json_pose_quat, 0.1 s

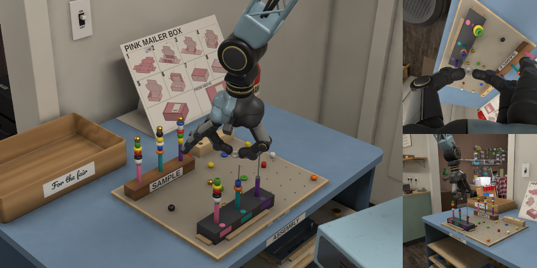R 574 151 195, 15 -6 -99, 74 67 7, 13, tips 0 -22 158, 30 111 168, 0 15 160, -30 111 168. Camera -453 796 919, 77 -42 -49, -47 -88 1
{"arm": {"position": [0.574, 0.151, 0.195], "rotation": [0.081, 0.404, 0.911, 0.003], "gripper": 0.013, "thumb": [0.000, -0.022, 0.158], "index": [0.030, 0.111, 0.168], "middle": [0.000, 0.015, 0.160], "ring": [-0.030, 0.111, 0.168]}}

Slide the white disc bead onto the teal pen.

{"arm": {"position": [0.564, 0.147, 0.186], "rotation": [0.078, 0.431, 0.899, -0.004], "gripper": 0.000, "thumb": [0.000, -0.019, 0.157], "index": [0.030, 0.110, 0.168], "middle": [0.000, 0.012, 0.158], "ring": [-0.030, 0.117, 0.163]}}
